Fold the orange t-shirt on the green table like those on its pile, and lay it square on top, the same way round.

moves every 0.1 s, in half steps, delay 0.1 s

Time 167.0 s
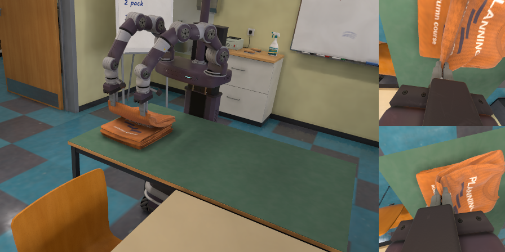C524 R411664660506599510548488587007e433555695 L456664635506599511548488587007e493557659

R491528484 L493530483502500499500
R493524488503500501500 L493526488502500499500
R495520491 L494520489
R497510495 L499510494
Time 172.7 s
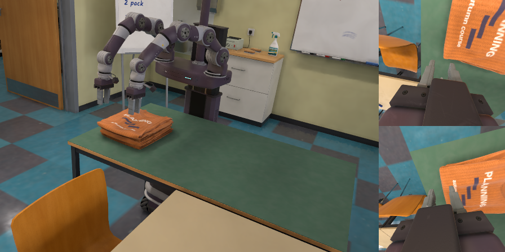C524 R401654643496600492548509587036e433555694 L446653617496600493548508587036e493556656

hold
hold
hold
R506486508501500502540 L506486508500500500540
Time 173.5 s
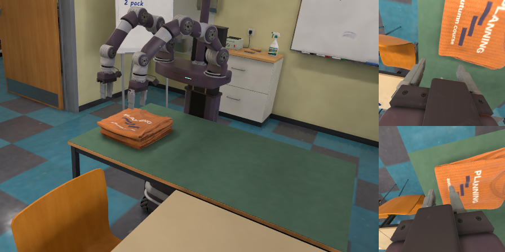C524 R404646647496600495548506587036e435548697 L449646622497600495548506587080e495549659

R522458536502500499540 L521458539
R525456543504500498510 L524456544504500498500
R527456551 L528456548
R530458556 L532458555
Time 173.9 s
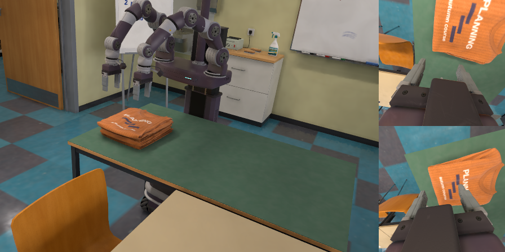C524 R410636657497600496549505587079e440535706 L455636632497600496548505587080e502537667

R534458559504500498500 L533458562504500498500
R537460564 L535460565
R539462568504500498500 L537464569504500498500
R540466570504500498500 L540466570503500496500
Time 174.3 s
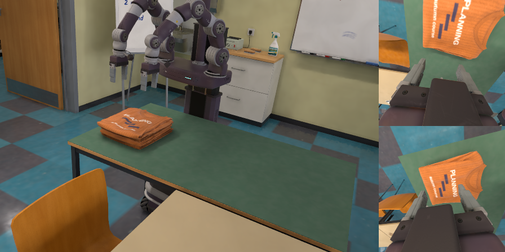C524 R416629669498600497549504587079e445528714 L461629644498600497548504587080e508530674

R540470570504500498500 L540470570503500496500
R537474569504500498500 L538474570504500498500
R537478569504500498500 L537478569
R538480566504500498500 L538480566504500498500
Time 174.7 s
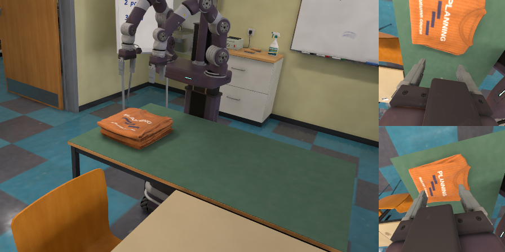C524 R426622686498600498549502587079e455518730 L470622661499600498548503587080e520521686

R536482562 L537482564
R534486559 L532486560504500498500e530480527
R531488554504500498500 L530488556
R526490549 L527492551
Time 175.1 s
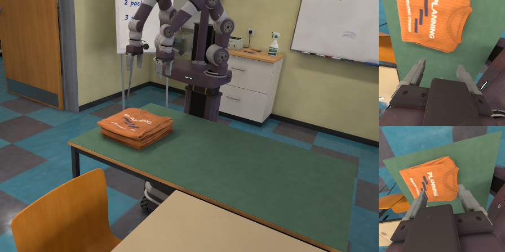C524 R433619698499600499549501587079e461514741 L477619673499600499548501588080e528517692

R524492544 L525494543
R523494538 L522494536504500498500
R518496529 L517496532
R509498518 L509498518
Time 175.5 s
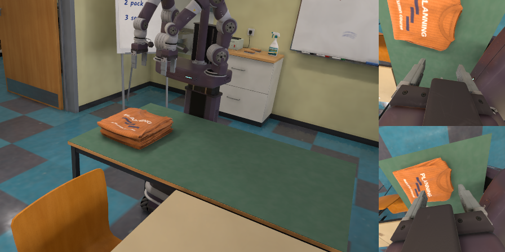C524 R437618706499600500549501587079e465513747 L482618681500600500548500588080e532515695

L503500505
L500500500
hold
hold
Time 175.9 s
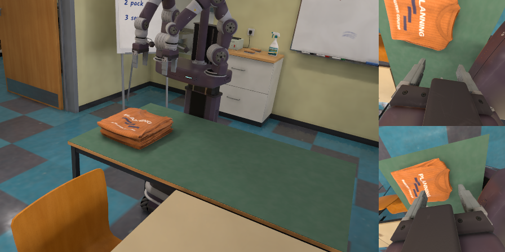C524 R438618707500600500549500587079e466512749 L482618682500600500548500588080e533515696

hold
hold
hold
hold
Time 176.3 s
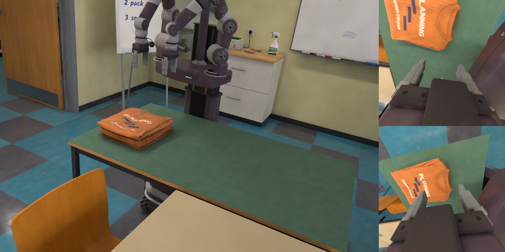C524 R438618707500600500549500587079e466512749 L482618682500600500548500588080e533515695

hold
hold
hold
hold
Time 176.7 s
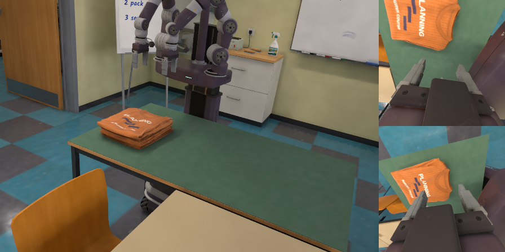C524 R438618707500600500549500587079e466512749 L482618682500600500548500588080e533515695

done
